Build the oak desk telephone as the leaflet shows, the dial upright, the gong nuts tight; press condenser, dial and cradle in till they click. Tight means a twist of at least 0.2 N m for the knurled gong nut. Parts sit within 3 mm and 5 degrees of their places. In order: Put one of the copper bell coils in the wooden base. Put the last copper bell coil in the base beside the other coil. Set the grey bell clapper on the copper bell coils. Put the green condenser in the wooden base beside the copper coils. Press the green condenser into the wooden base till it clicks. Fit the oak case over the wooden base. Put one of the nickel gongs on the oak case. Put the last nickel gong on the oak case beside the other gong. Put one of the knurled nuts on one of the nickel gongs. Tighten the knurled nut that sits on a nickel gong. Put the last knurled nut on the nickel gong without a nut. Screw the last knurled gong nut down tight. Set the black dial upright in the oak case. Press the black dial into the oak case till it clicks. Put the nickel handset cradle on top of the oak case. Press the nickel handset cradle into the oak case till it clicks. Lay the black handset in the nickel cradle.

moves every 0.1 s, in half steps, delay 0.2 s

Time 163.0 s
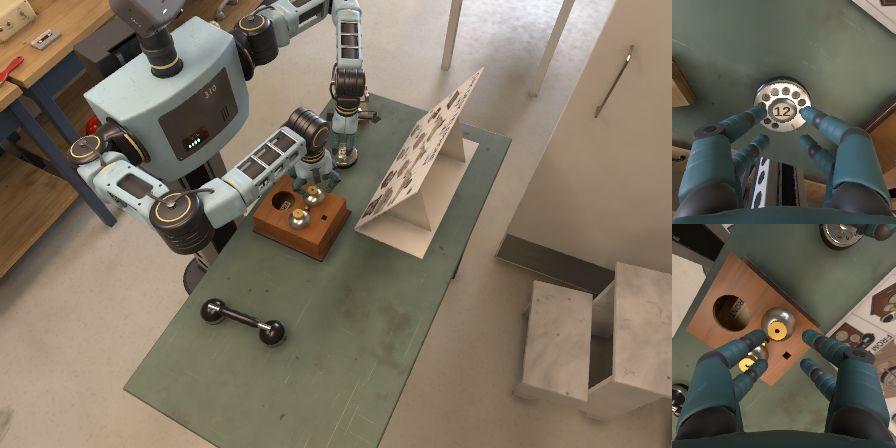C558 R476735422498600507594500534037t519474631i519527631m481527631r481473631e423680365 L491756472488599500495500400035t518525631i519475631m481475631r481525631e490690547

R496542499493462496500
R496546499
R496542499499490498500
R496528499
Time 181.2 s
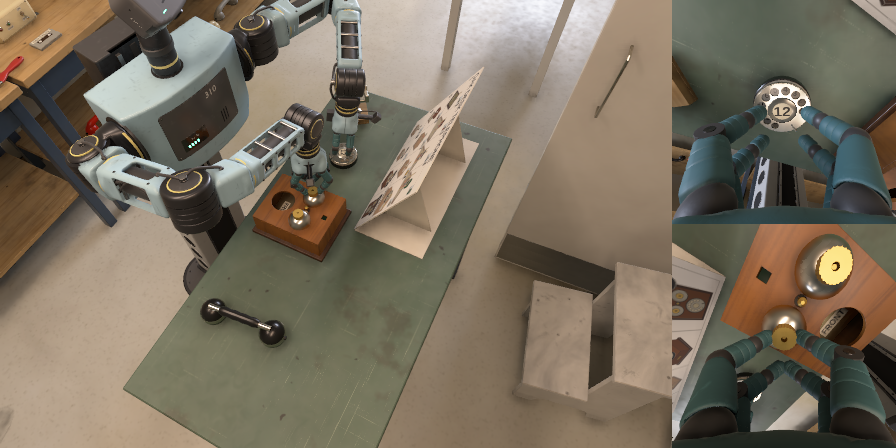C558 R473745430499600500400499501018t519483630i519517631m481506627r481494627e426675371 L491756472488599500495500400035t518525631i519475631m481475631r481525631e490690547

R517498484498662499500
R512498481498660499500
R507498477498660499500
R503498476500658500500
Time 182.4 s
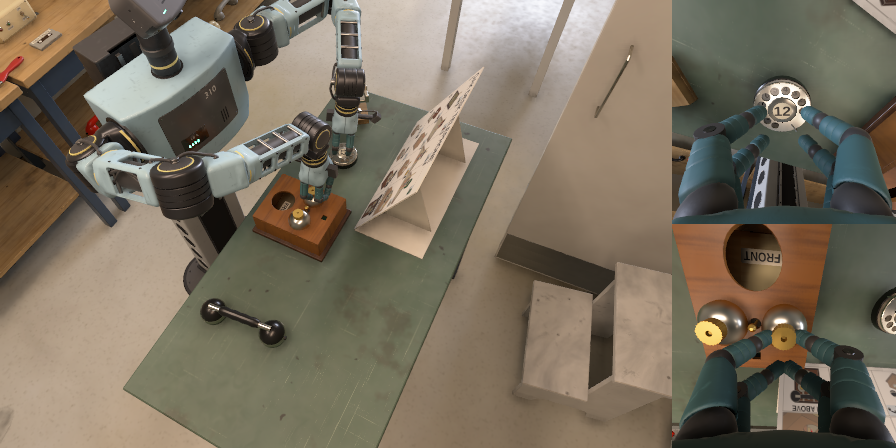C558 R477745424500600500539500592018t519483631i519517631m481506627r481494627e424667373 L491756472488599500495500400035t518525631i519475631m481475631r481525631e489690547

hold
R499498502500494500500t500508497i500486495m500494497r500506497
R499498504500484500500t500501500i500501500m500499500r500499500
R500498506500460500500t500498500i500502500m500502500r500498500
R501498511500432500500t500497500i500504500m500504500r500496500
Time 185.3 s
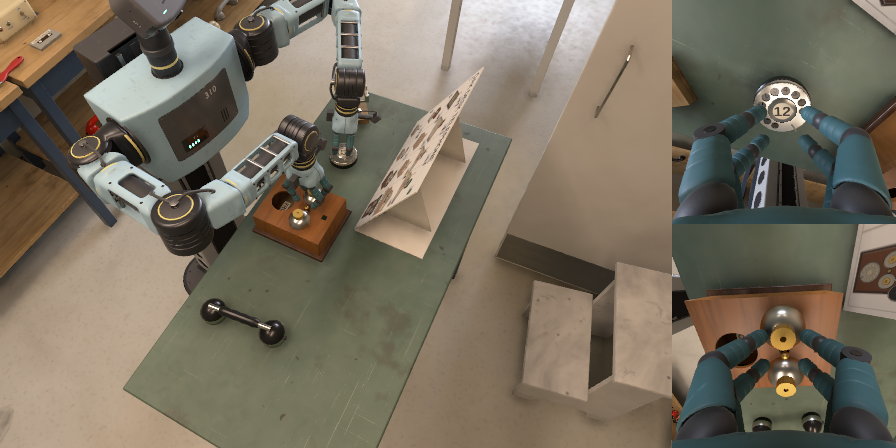C558 R471745421500600500592499460033t519476631i519524631m481524631r481476631e422681364 L491756472488599500495500400035t518525631i519475631m481475631r481525631e489690547

R520500504500360500500
R513500506500384500500
R507500504501422498500
hold
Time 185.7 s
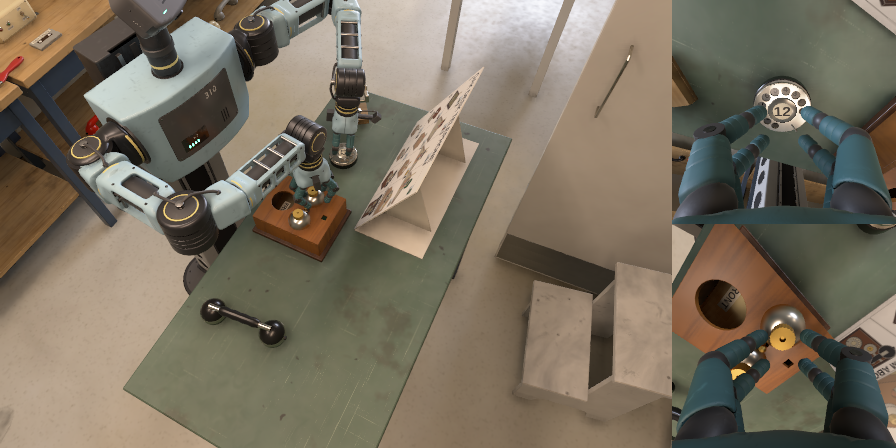C558 R475745422500600500592500540033t519476631i519524631m481524631r481476631e423683365 L491756472488599500495500400035t518525631i519475631m481475631r481525631e489690547

hold
R498498499
hold
hold
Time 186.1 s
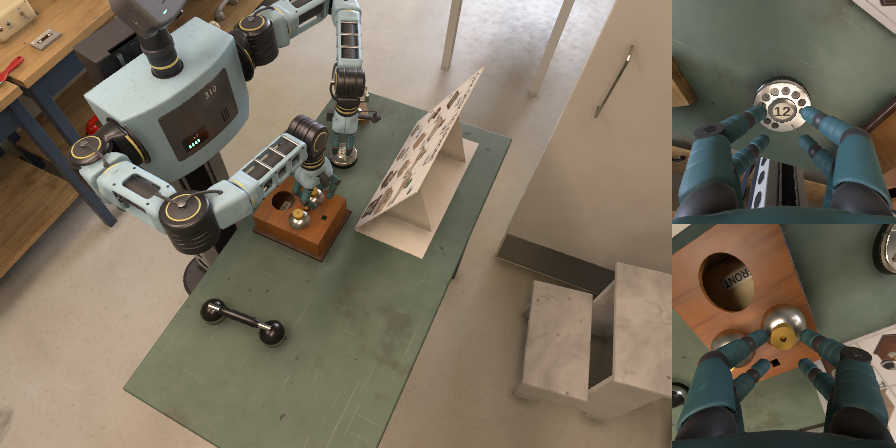C558 R476745422501600501578499562033t519476631i519524631m481524631r481476631e424684366 L491756472488599500495500400035t518525631i519475631m481475631r481525631e490690547

R498498501498502501500t500510500i500494500m500495500r500510500
hold
R496496499498506501500t500505500i500494500m500495500r500504500
R496496499500514500500t500499499i500494500m500495500r500504500
R494498498500534500500i500499500m500495500
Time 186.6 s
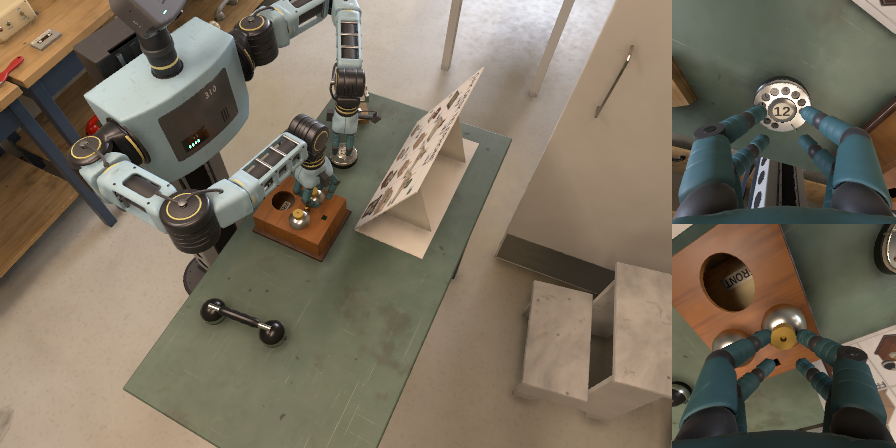C558 R476745422500600500579500561023t519481632i519520631m481520631r481483631e424684366 L491756472488599500495500400035t518525631i519475631m481475631r481525631e490690547

R490498497500558500500t500503499i500497499m500498499r500501500e495492494
R483500495500592500500t500510497i500490496m500491496r500509496e492486491
R477498493500624500500t500516495i500480491m500483492r500517492e491488489
R473500498500646500500t500518493i500476489m500479490r500521490e492488491
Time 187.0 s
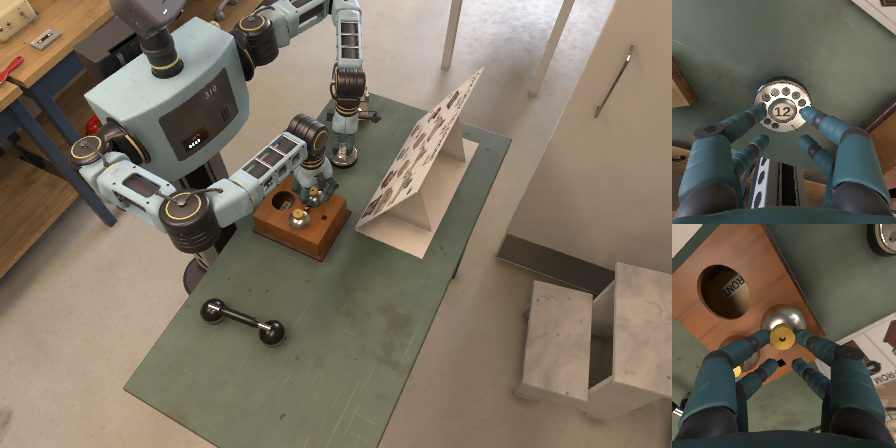C558 R475745422500600500589501545022t519480631i519518631m481516631r481485631e424683366 L491756472488599500495500400035t518525631i519475631m481475631r481525631e489690547

R472498502500656500500m500485493r500515493
R474498509500660500500i500476489
R475498513500660500500
R480498519500660500500
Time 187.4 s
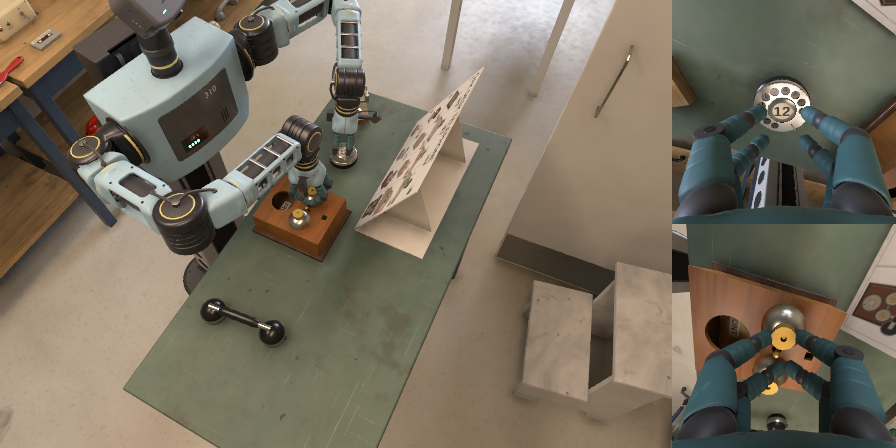C558 R472745421500600500595500470018t518483630i519517631m481506627r481495627e422681364 L491756472488599500495500400035t518525631i519475631m481475631r481525631e489690547

R483498522500662500500
R489498524500662500500
R494500525500662500500
R500500527500662500500
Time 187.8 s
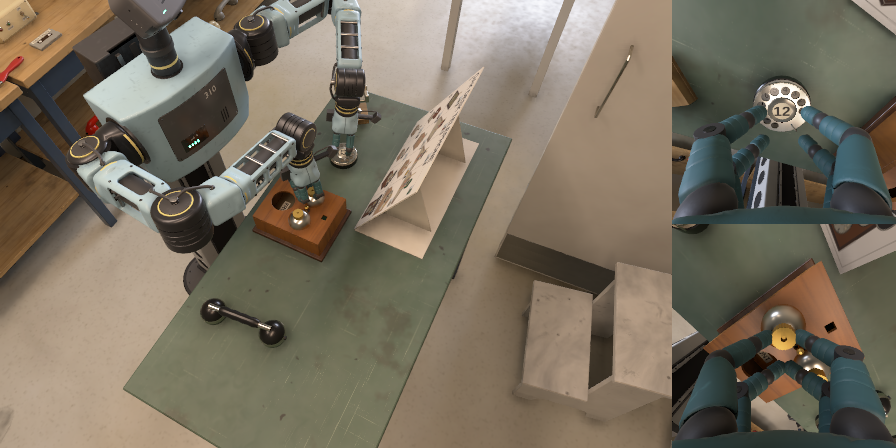C558 R469745424499600500528500404018t518483630i519517631m481506627r481495627e422679365 L491756472488599500495500400035t518525631i519475631m481475631r481525631e489690547

R505498525500660500500e512482522
R510498522501660498500
R515498519501660498500
R518500516501662498500
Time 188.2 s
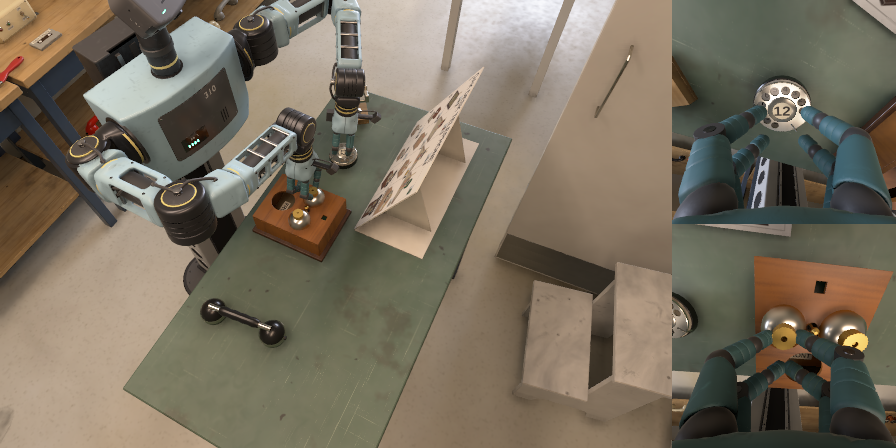C558 R469745428499600500453500412018t518483630i519517631m481506627r481495627e424678367 L491756472488599500495500400035t518525631i519475631m481475631r481525631e489690547

R522498511500662500500
R524498505500662500500
R523498501500660500500
R523500494500660500500
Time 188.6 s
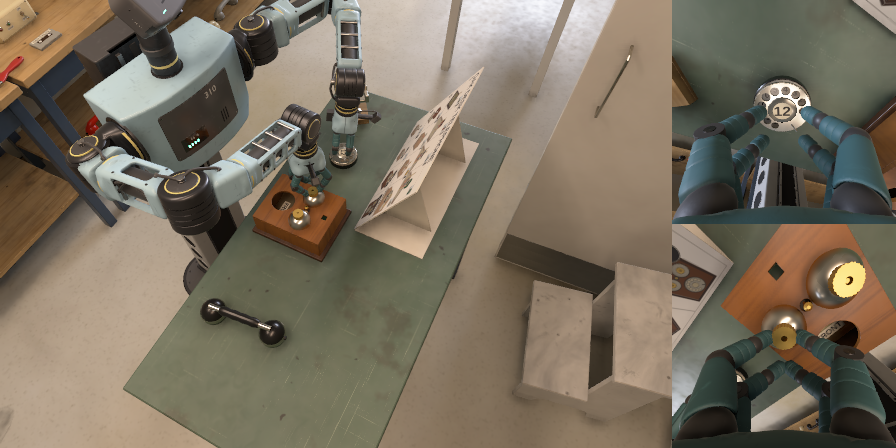C558 R473745430500600500400500490018t519483630i519517631m481506627r481495627e426674371 L491756472488599500495500400035t518525631i519475631m481475631r481525631e490690547

R520500489498660499500
R517498484498662499500
R514498481498662499500
R509498478501660498500
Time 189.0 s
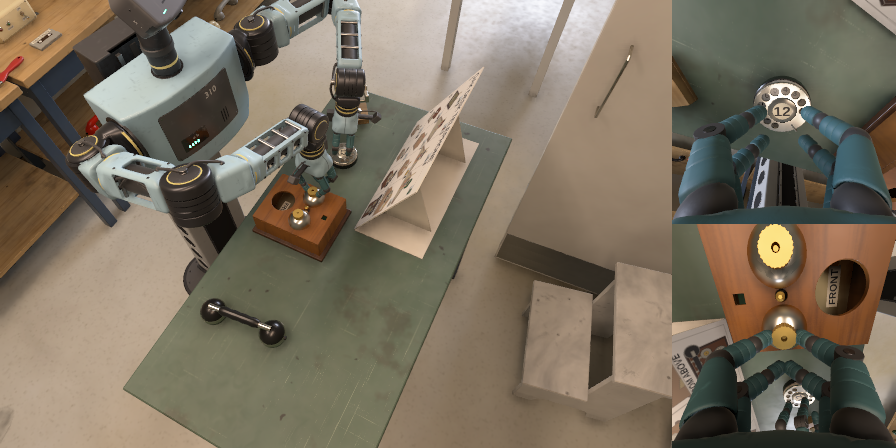C558 R476745429500600500429500570018t519483630i519517631m481506627r481495627e427672374 L491756472488599500495500400035t518525631i519475631m481475631r481525631e490690547

R503500476501658498500e491470502
R498498479501642498500e491472502
R497498482500618500500
R497498489500578500500
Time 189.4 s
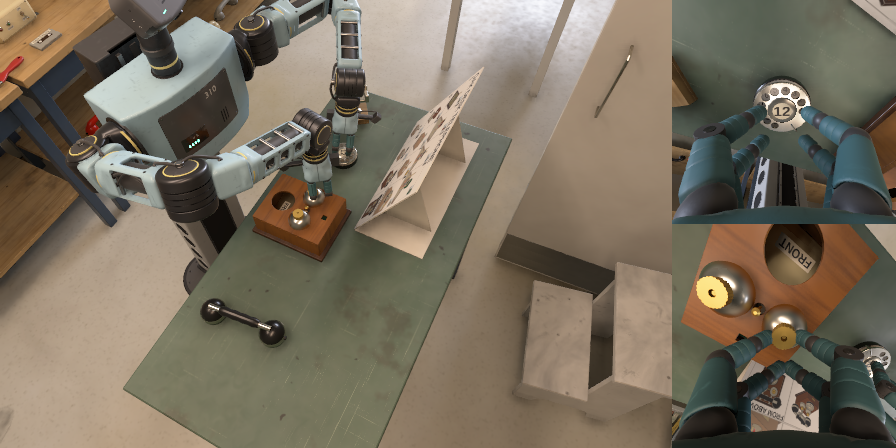C558 R478745426500600500496500600018t519483630i519517631m481506627r481495627e426670374 L491756472488599500495500400035t518525631i519475631m481475631r481525631e490690547

R497498495500542500500
hold
R498498499
hold
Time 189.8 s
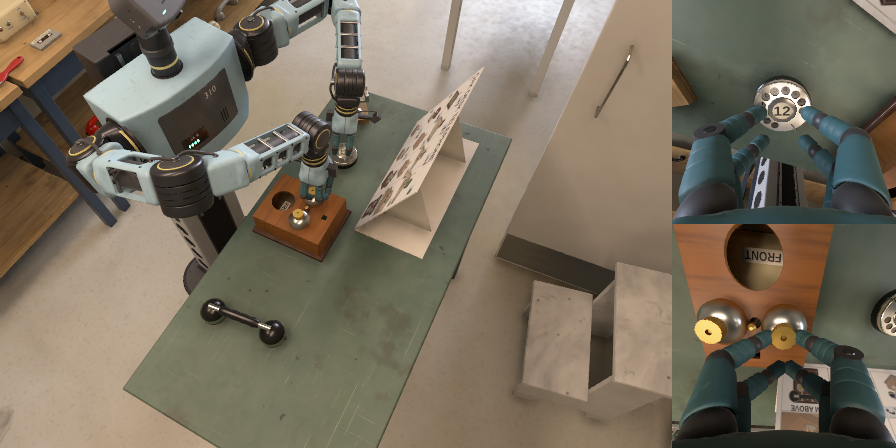C558 R477745424500600500538500592018t519483630i519517631m481506627r481495627e425666374 L491756472488599500495500400035t518525631i519475631m481475631r481525631e489690547

hold
R499498502500494500500t500508497i500487495m500494497r500506497
R499498504500484500500t500499500i500499500m500501500r500501500
R500500506500460500500t500498500i500502500m500502500r500498500
R501500511500432500500t500497500i500505500m500504500r500496500
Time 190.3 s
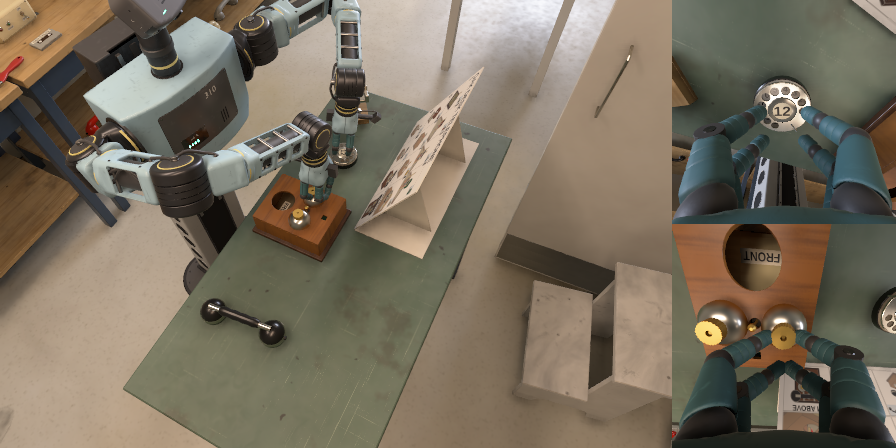C558 R478745424500600500537500593020t519481631i519517631m481507627r481495627e425666374 L491756472488599500495500400035t518525631i519475631m481475631r481525631e489690547

R499500516500398500500t500494500i500507500m500509502r500488502
R496500520500370500500t500493500m500512503r500486503
R491498522500352500500t500496500m500511503r500487503
R487498523501344498500t500500501m500508502r500491502
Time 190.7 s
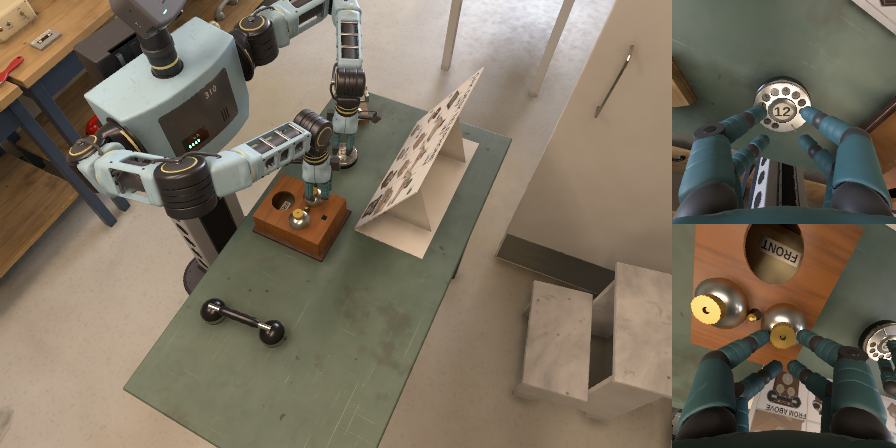C558 R478745426500600500492500600032t519475631i519523631m481515629r481486629e426669374 L491756472488599500495500400035t518525631i519475631m481475631r481525631e490690547

R482498520500342500500t500502500m500505501r500494501
R478500516501342498500
R476500511500340500500m500502501
R473500507500340500500
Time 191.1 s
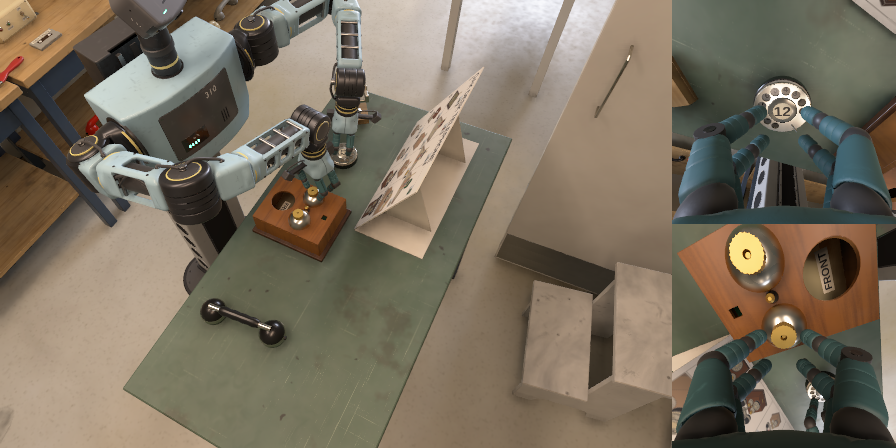C558 R476745429500600500426500568034t519475631i519525631m481522631r481477631e426672374 L491756472488599500495500400035t518525631i519475631m481475631r481525631e490690547

R472498502500340500500
R472498496500342500500m500501500
R473500492500342500500
R477500487500340500500
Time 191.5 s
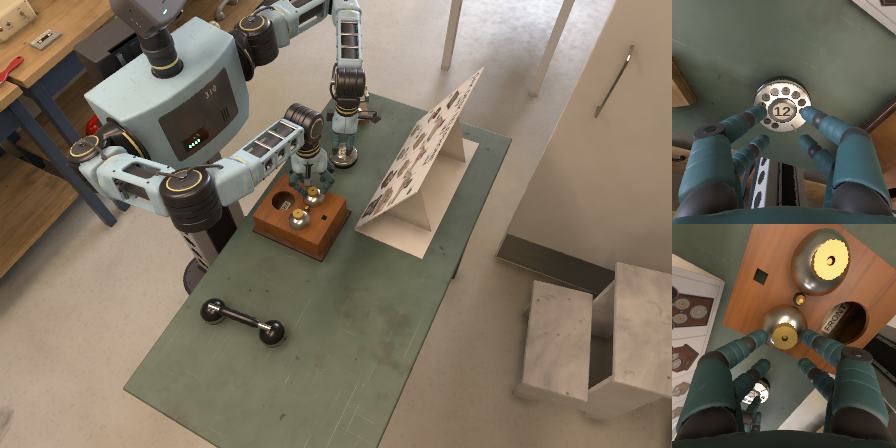C558 R472745430500600500403500477033t519476631i519525631m481524631r481476631e426675371 L491756472488599500495500400035t518525631i519475631m481475631r481525631e490690547

R480498482500340500500
R484498478500340500500e486508477
R489500476500342500500
R493500475500340500500
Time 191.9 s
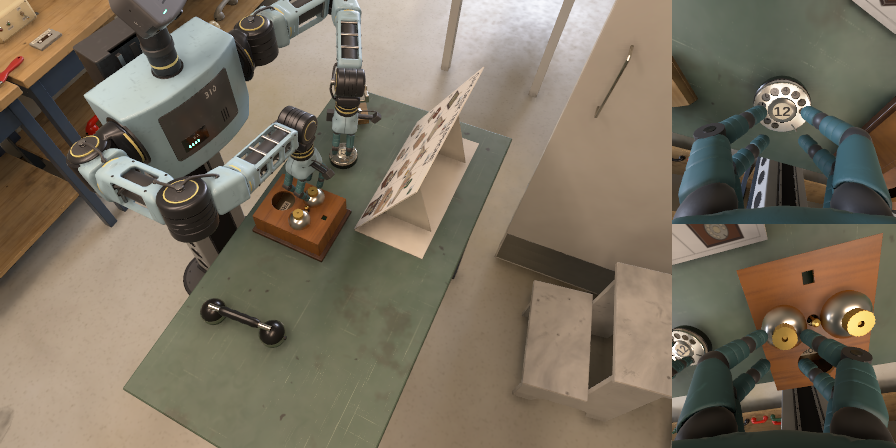C558 R469745428500600500446500416033t519476631i519525631m481525631r481476631e424677368 L491756472488599500495500400035t518525631i519475631m481475631r481525631e490690547

R499500475500340500500
R505498476500340500500
R509498478500342500500
R514500481500342500500
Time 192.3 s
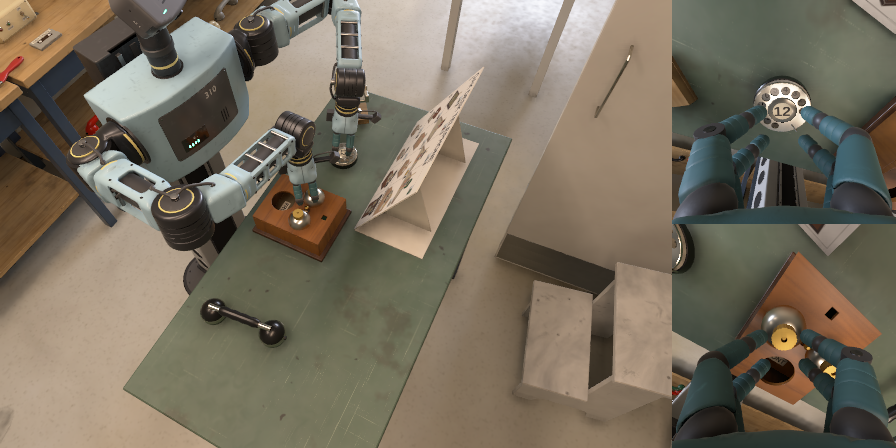C558 R469745424500600500529500404033t519476631i519525631m481525631r481476631e422679365 L491756472488599500495500400035t518525631i519475631m481475631r481525631e490690547

R517500486500340500500
R520500489500340500500
R522498496500340500500
R523498501500344500500
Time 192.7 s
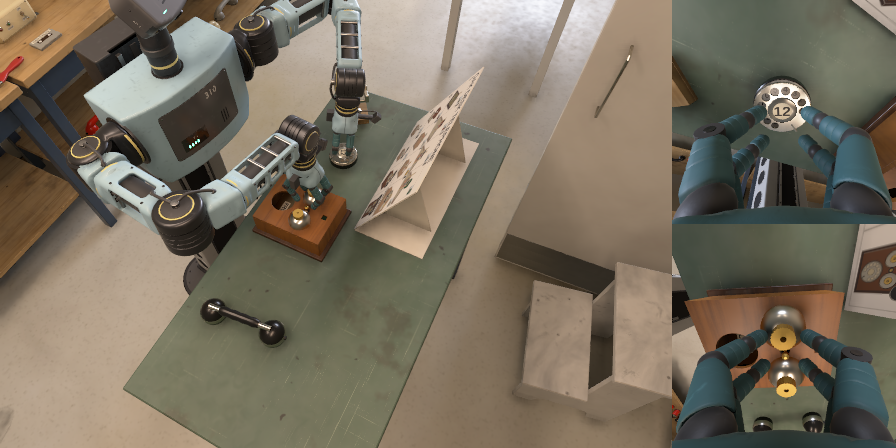C558 R471745422500600500592500460033t519476631i519525631m481525631r481476631e422681364 L491756472488599500495500400035t518525631i519475631m481475631r481525631e489690547

R520500504500360500500
R515500507500382500500
R507500504500422500500
R503498503
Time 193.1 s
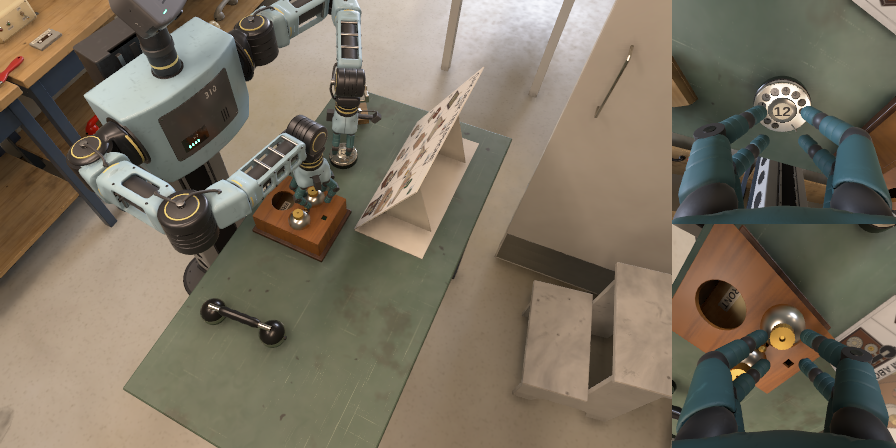C558 R476745422499600500589501546033t519476631i519525631m481525631r481476631e424684366 L491756472488599500495500400035t518525631i519475631m481475631r481525631e489690547

R500498500501484498500
hold
hold
hold
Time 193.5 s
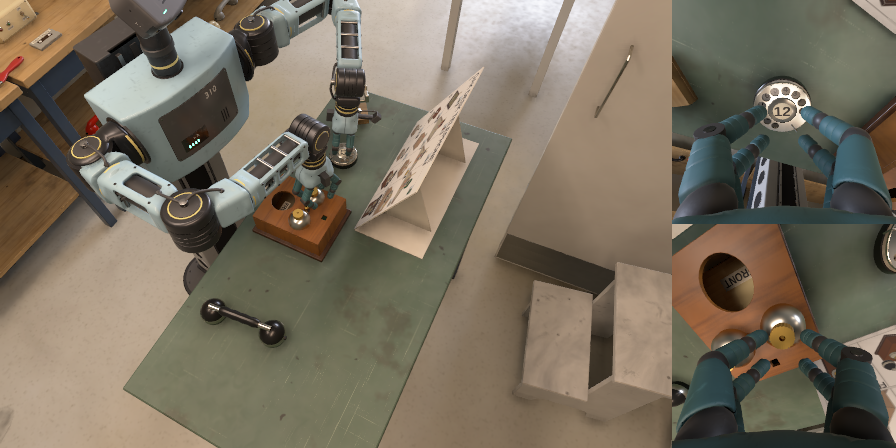C558 R476745422500600500579500562033t519476631i519525631m481525631r481476631e424684366 L491756472488599500495500400035t518525631i519475631m481475631r481525631e490690547

R496500499t500505500i500494500m500494500r500505500
R494500498500502500500t500503500i500495499m500495499r500504500
R494500498500506500500t500514496i500478492m500478492r500520493
R494498498500514500500t500504500i500495500m500495500r500504500
R492498498500530500500t500498501i500502501m500498501r500502501
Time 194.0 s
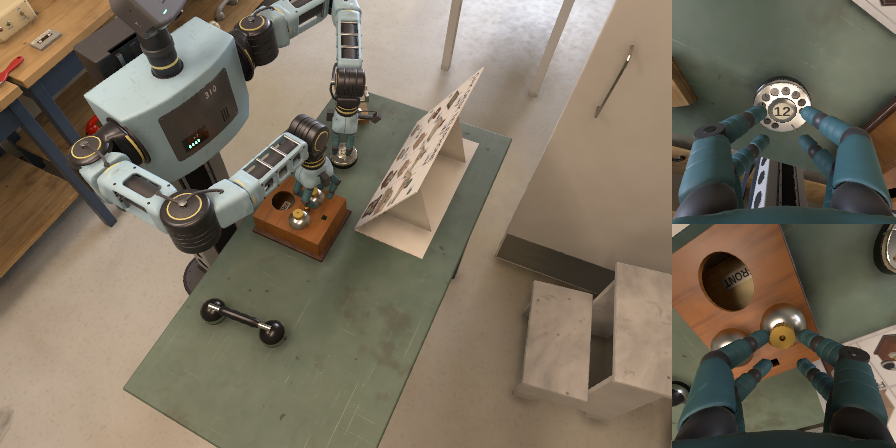C558 R476745422500600500579500562025t519479631i519520631m481520631r481480630e424684366 L491756472488599500495500400035t518525631i519475631m481475631r481525631e490690547

R489498497500552500500t500502500i500496500m500501502r500499502e497488497
R485498495500584500500t500517493i500475489m500480490r500520491
R479498494500612500500t500528485i500460474m500464475r500536475
R476498497500632500500t500532481i500456466m500463469r500538469
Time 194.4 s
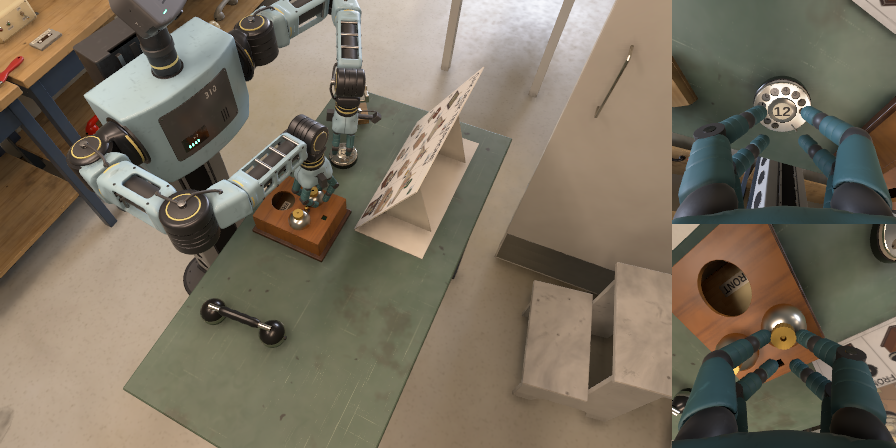C558 R475745422500600500586500551023t519480631i519519631m481514630r481485630e424684366 L491756472488599500495500400035t518525631i519475631m481475631r481525631e489690547

R473498500500642500500t500530482i500457467m500469474r500532474
R474498505500646500500t500531482i500455465m500468473r500533473
R476498510500648500500
R479498515502648501500
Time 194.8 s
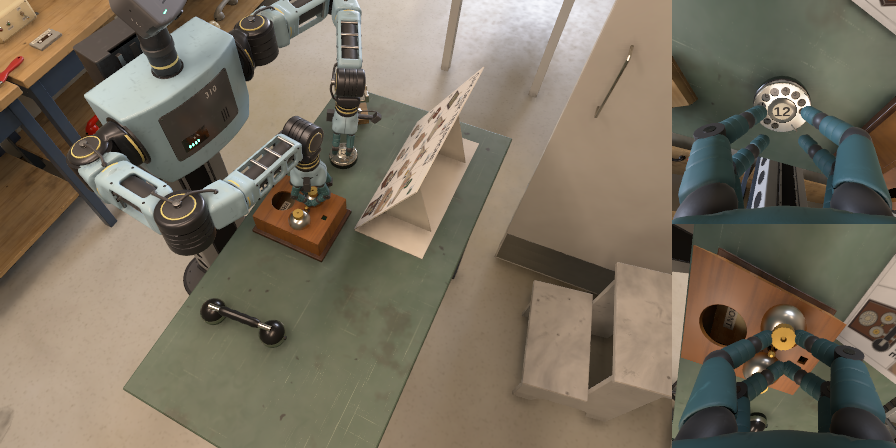C558 R473745421500600500599500488017t519483629i519516630m481504626r481495626e422682364 L491756472488599500495500400035t518525631i519475631m481475631r481525631e490690547

R480498517502648501500
R485498521500646500500
R489496522500646500500
R493496523500646500500e511486518
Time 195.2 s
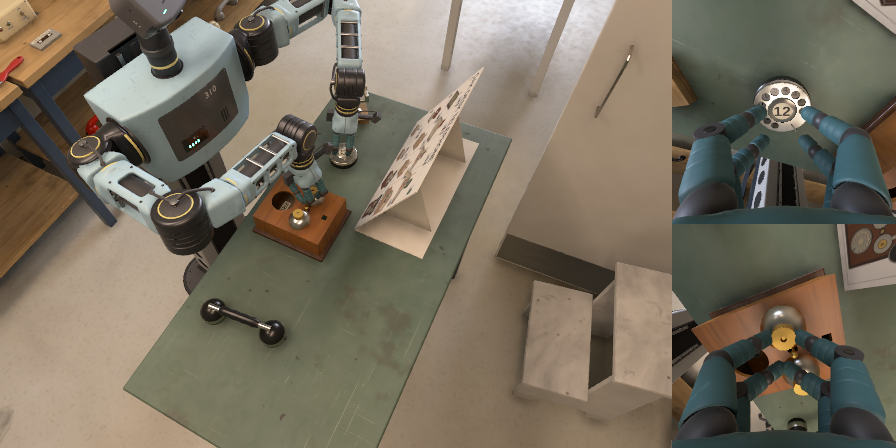C558 R469745423500600500552500415017t519483629i519516630m481504626r481495626e422680364 L491756472488599500495500400035t518525631i519475631m481475631r481525631e489690547

R497496524500648500500e509482517
R503498524501648498500
R508498521501648498500
R511496518501646498500
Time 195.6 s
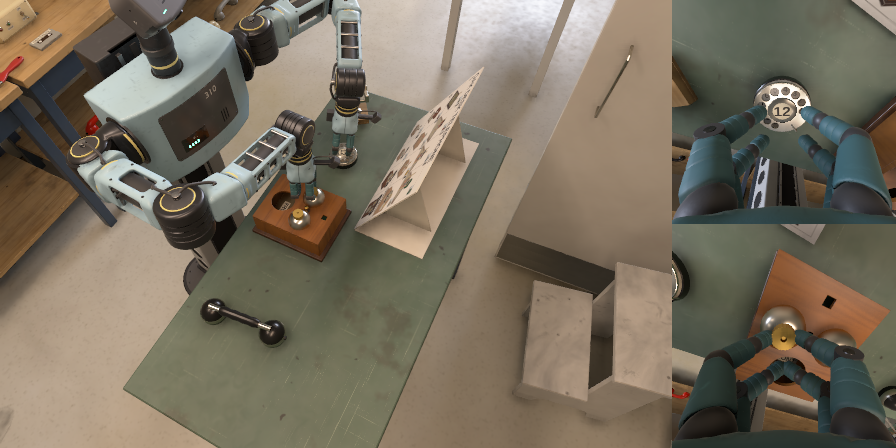C558 R469745426500600500485500401017t519483629i519516630m481504626r481495626e423678366 L491756472488599500495500400035t518525631i519475631m481475631r481525631e489690547

R514496517501646498500
R517496511501646498500
R519496508501644498500
R518496503501630498500
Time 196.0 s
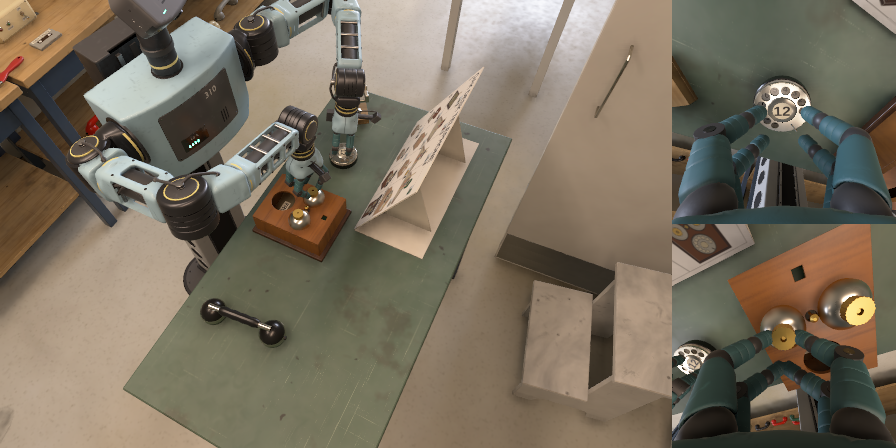C558 R470745429500600500419500442017t519483629i519516630m481504626r481495626e425676369 L491756472488599500495500400035t518525631i519475631m481475631r481525631e489690547

R515496500501608498500
R510496501500572500500
hold
R500496500
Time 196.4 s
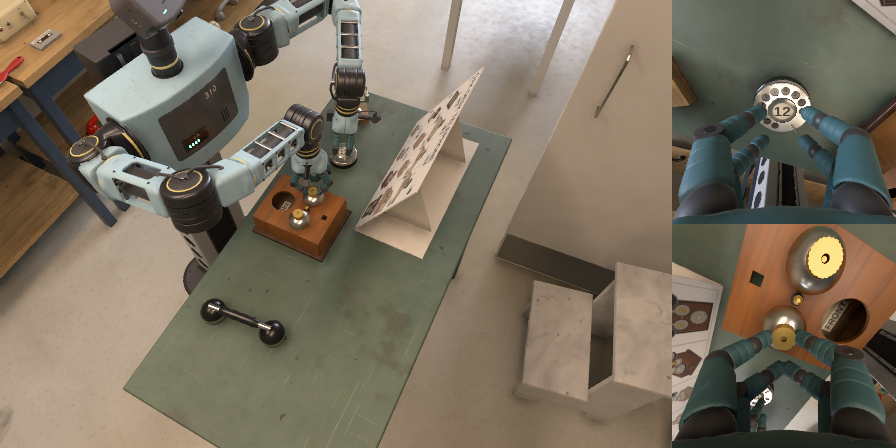C558 R474745430500600500401500516017t519483629i519516630m481504626r481495626e426675372 L491756472488599500495500400035t518525631i519475631m481475631r481525631e490690547

hold
hold
hold
R500496500499520498500
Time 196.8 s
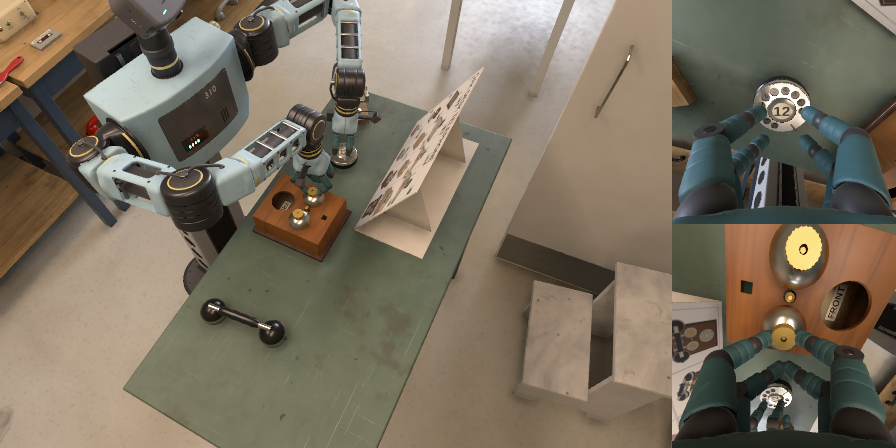C558 R474745430500600500404499527017t519483629i519516630m481504626r481495626e426674372 L491756472488599500495500400035t518525631i519475631m481475631r481525631e489690547

R503496497498544499500
R508496494498574499500
R511496493500592500500
R509496490501594498500e502484509
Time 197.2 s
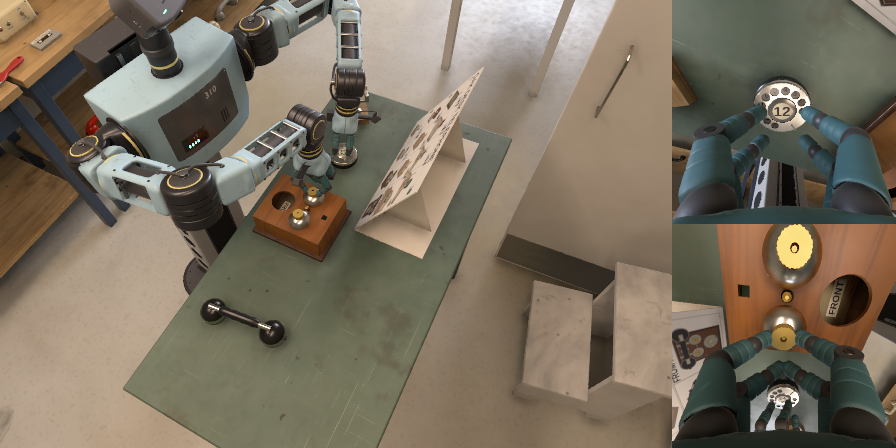C558 R475745430500600500408500539017t519483629i519516630m481504626r481495626e426674373 L491756472488599500495500400035t518525631i519475631m481475631r481525631e489690547

R507496490501584498500
R504496493498556499500
R501496496498532499500
hold
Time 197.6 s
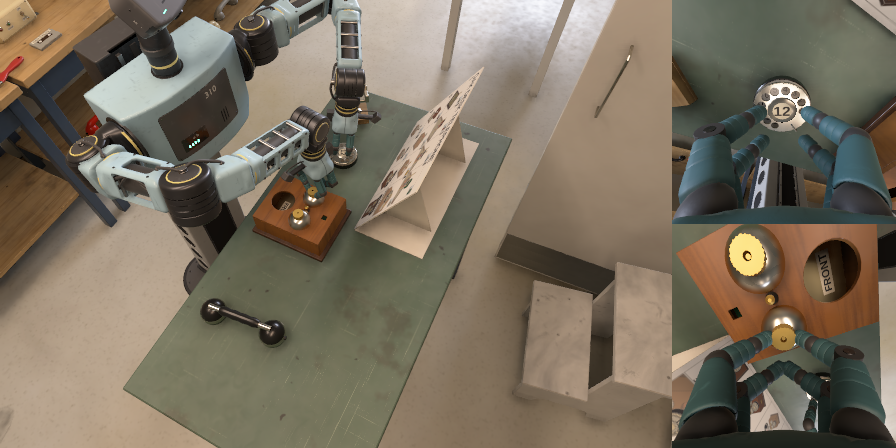C558 R477745429500600501437500578017t518483629i519516630m481504626r481495626e426672373 L491756472488599500495500400035t518525631i519475631m481475631r481525631e490690547

hold
hold
R498496499500500500500
Rt501530483i500455464
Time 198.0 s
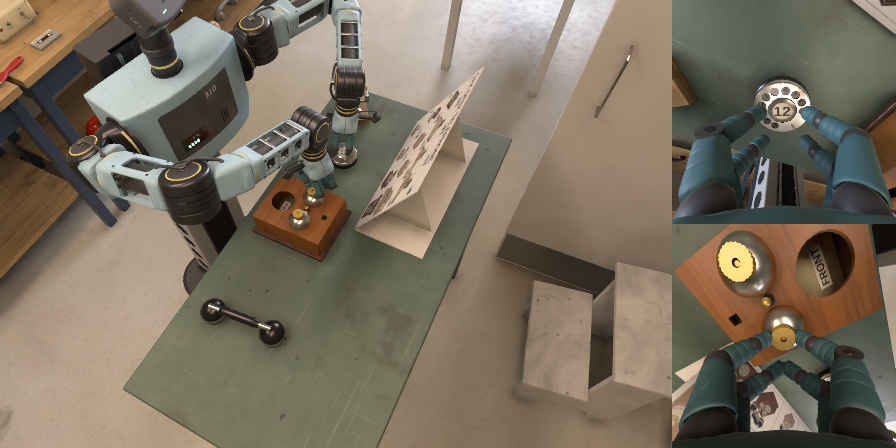C558 R477745428500600500444500583017t518483629i519516630m481504626r481495626e426671374 L491756472488599500495500400035t518525631i519475631m481475631r481525631e490690547

hold
hold
R500496492500548500500
R502496486500590500500
R502496486498590499500
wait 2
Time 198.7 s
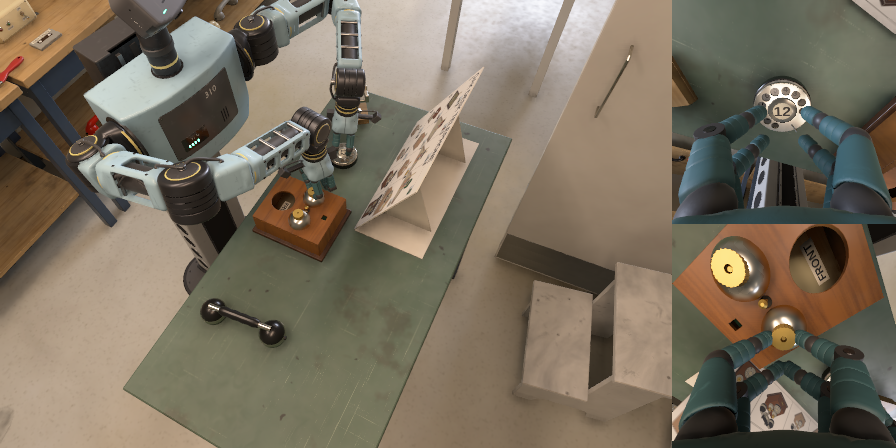C558 R477745428500600501460500592017t518483629i519516630m481504626r481495626e426671373 L491756472488599500495500400035t518525631i519475631m481475631r481525631e490690547

R499496498500510500500
hold
hold
hold
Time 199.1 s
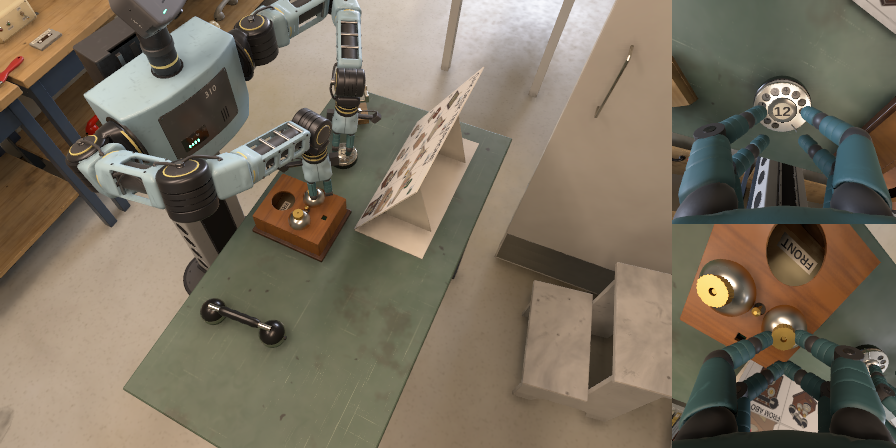C558 R477745426500600500483500599017t518483629i519516630m481504626r481495626e426670373 L491756472488599500495500400035t518525631i519475631m481475631r481525631e490690547

Rt501516494i499473486m500482489r500519489 Lt500512500i500488500m500487500r500513500
Rt500499500i500499500m500499500r500499500 L498500499t500524500i500476500m500475500r500525500
Rt500498500i500502500m500502500r500498500 L500510500t500523500i500477500m500476500r500524500
R496498499t500496500i500504500m500504500r500496500 L500522500i500484500
Rt500491501i500509500m500514502r500487502 L500540500r500507499
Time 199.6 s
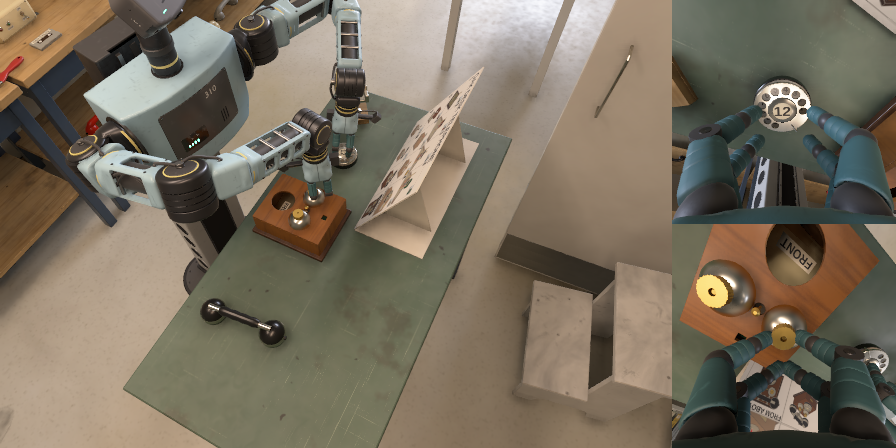C558 R478745426500600500484500599019t518482630i519517631m481505626r481494627e426670373 L491756472488599500495500400055t518536631i519465631m481466631r481535632e490690547

R496498499t501489501i500510500m500517503r500484503 L500550500
R496484499t501494501i500507500m500516504r500485503 L498550499
R493466496i500503500m500511502r500490502 L498540501
R480446475496504499500r500494501 L498524501
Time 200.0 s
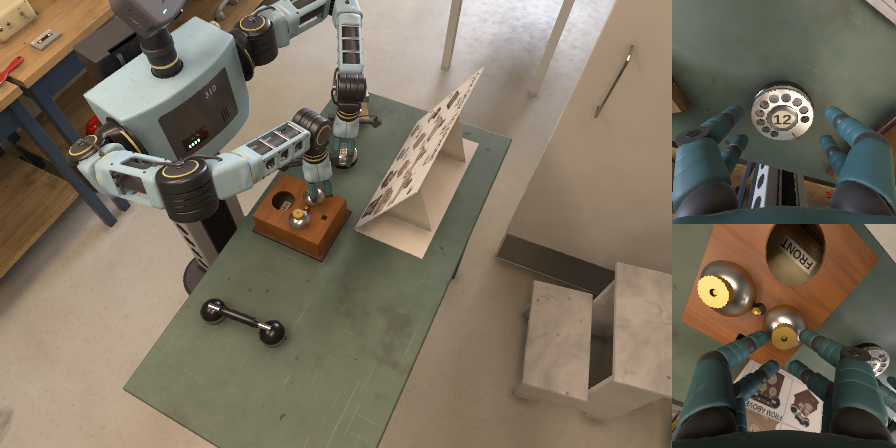C558 R478745426500600500484500599036t518474631i519525631m481516628r481484629e426670373 L492761472488599500496500400084t518550631i519450631m481450631r481550631e490691546

R464438447492510500500m500504501r500496501
R444454414488518498500
R430478391485522500500 L496500499
R422500378484524499500
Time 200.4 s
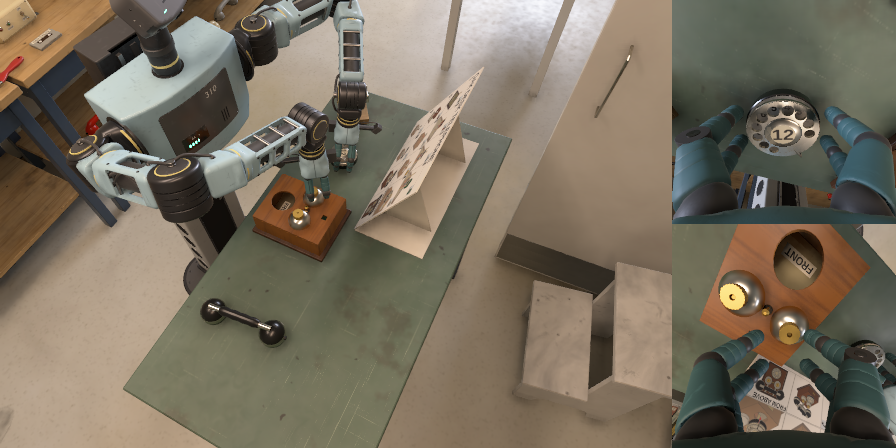C558 R476738423501600498486502599040t519472631i519528631m481526630r481474631e423666371 L492766473488599500495500400084t518550631i519450631m481450631r481550631e491691545

R419512373483526501500
R417518373483526501500
R417520373482526503500
R415520372482526503500
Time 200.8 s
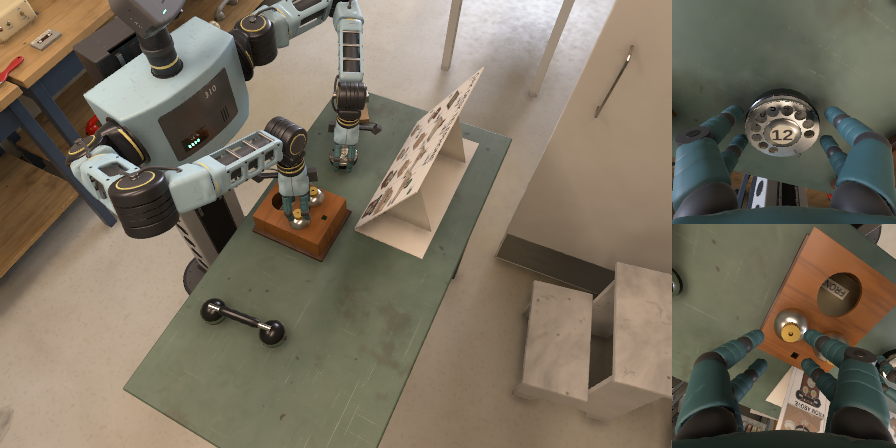C558 R465736405501600490499510600040t519472631i519528631m481528631r481473631e411661360 L492766472488599500495500400084t518550631i519450631m481450631r481550631e491691546

R416520370482528505500e412496453
R416520370482528505500e410498458
R418522371482528505500
R417522373482526505500
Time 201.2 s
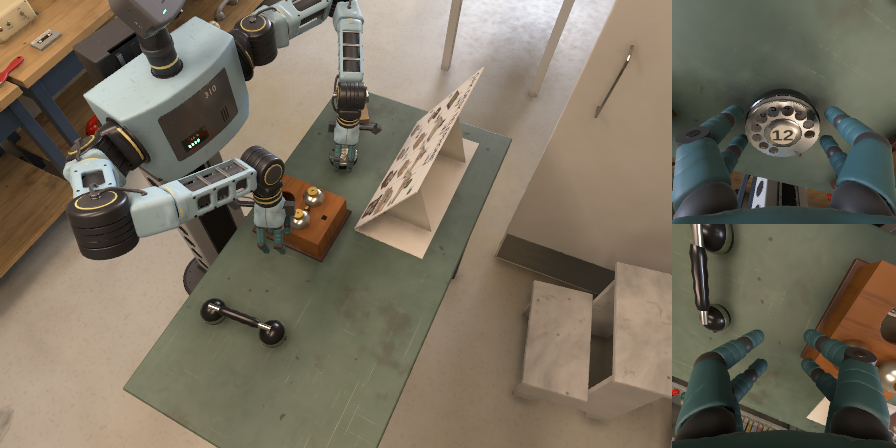C558 R451740382498598481514519597040t519472631i519528631m481528631r481473631e393660348 L492766472488599500495500400084t518550631i519450631m481450631r481550631e491691546

R419522373482526505500e410526467
R424522383484524506500e414546466
R432524398486520506500e426558469
R451530427488514505500e451552477
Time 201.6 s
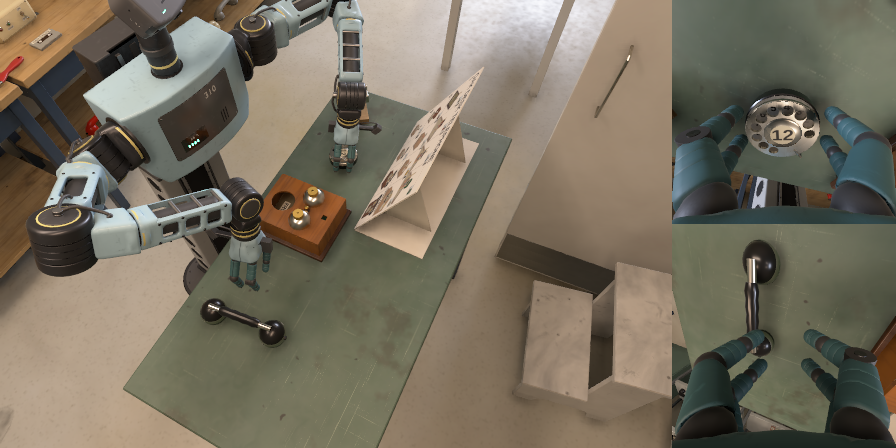C558 R439743362492596473528528592040t519472631i519528631m481528631r481473631e378663343 L492766472488599500495500400084t518550631i519450631m481450631r481550631e491691546

R470532455493510504500
R485526479
hold
hold
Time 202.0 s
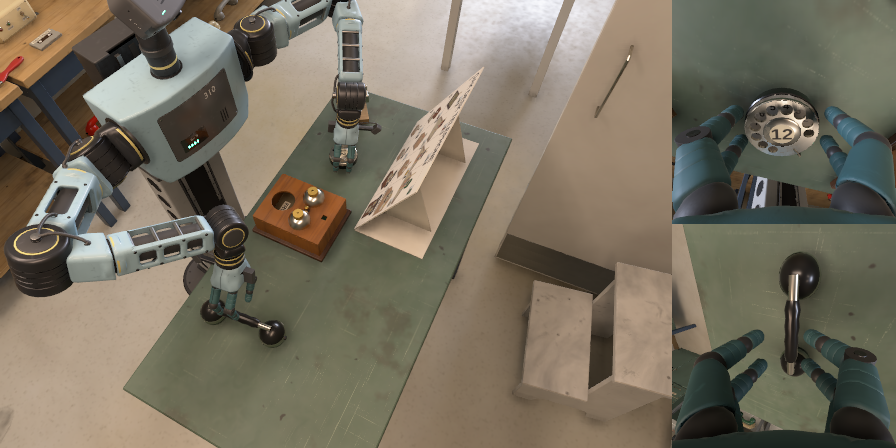C558 R431747351488594469534533588040t519472631i519528631m481528631r481473631e372670340 L492766472488599500495500400084t518550631i519450631m481450631r481550631e491691546

hold
hold
Lt500493500i500506500m500506500r500494500
Lt500487500i500512500m500512500r500488500
Lt500487500m500512500r500488500
